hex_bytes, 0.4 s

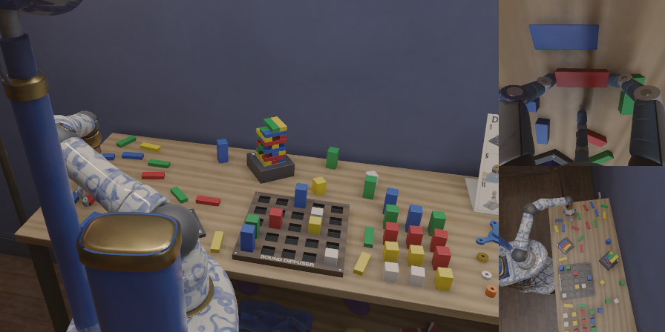R -467 904 1233, 0 100 0, 64 0 77, 81, tips 0 -50 147, 43 26 147, -39 23 146. Base. Camera 915, 0 54 84, 100 0 0

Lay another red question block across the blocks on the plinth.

73682570E8028028B68CD8008038038028018027F0806801800800800
